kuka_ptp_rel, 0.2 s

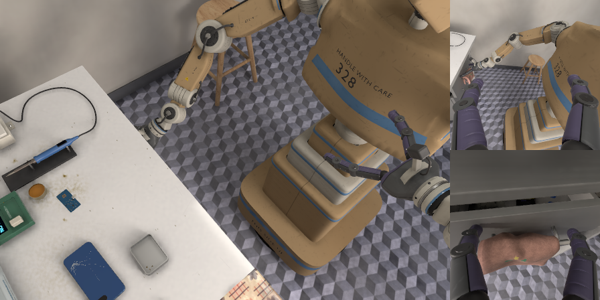R joints 60 36 -112 49 11 -23 -158, 611 -441 73, 81 -15 -57, -18 -98 0, 126, tips 0 -74 146, 0 75 146. L joints 138 55 -128 115 8 54 -152, 318 99 569, -26 -92 -31, -94 16 30, 126, tips 0 75 146, 0 -74 147. Torso joints 338. Camera 777 186 1097, -38 -37 -85, -76 65 6

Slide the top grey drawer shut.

R: PTP_REL {A1 -0.16, A2 -0.35, A3 0.00, A4 -0.59, A5 0.23, A6 0.02, A7 0.03}
L: PTP_REL {A1 0.04, A2 0.03, A3 0.00, A4 0.05, A5 -0.02, A6 -0.02, A7 0.00}
